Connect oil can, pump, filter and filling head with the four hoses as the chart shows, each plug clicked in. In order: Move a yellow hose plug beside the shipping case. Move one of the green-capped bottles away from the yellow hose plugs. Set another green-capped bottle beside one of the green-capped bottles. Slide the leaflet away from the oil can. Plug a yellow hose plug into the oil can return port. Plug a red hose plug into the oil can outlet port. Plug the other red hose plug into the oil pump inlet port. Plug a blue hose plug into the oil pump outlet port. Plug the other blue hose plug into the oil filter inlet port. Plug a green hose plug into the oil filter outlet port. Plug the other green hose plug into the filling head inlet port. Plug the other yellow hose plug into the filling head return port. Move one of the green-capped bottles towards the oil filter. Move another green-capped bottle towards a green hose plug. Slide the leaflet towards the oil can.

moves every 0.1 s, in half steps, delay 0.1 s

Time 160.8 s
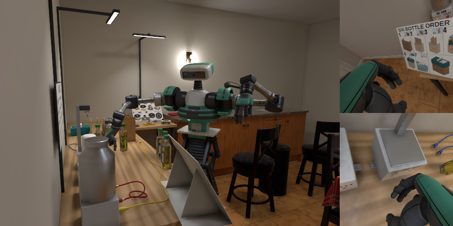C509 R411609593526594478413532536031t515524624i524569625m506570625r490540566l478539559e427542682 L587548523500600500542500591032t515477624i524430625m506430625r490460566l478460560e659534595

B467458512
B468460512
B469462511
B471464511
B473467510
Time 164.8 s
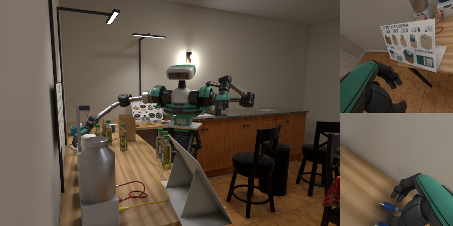C509 R336625651508598480416496446031t515524624i524569625m506570625r490540566l478539559e403546734 L576548575500600500534500594032t515477624i524430625m506430625r490460566l478460560e642534649

R482530499496488499500
R492530500
R499526501
R501520501
R499514501
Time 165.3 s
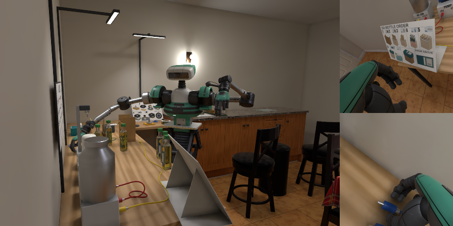C509 R334632651510597479419496442031t515524624i524569625m506570625r490540566l478539559e404551729 L576548575500600500534500594032t515477624i524430625m506430625r490460566l478460560e642534649

R499508499
R500504500
hold
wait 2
R500504500
R500508500t500500501
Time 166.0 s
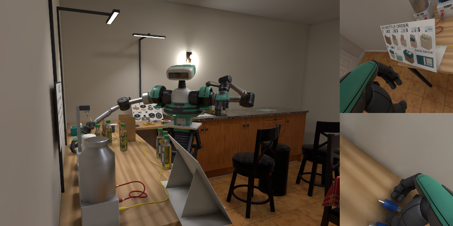C509 R334633651510597479419496442031t515524624i524569625m506570625r490540566l478539559e404551728 L576548575500600500534500594032t515477624i524430625m506430625r490460566l478460560e642534649

Rt500500501
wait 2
Rt499498500
hold
R501506499501500501500
R501500499504502504500
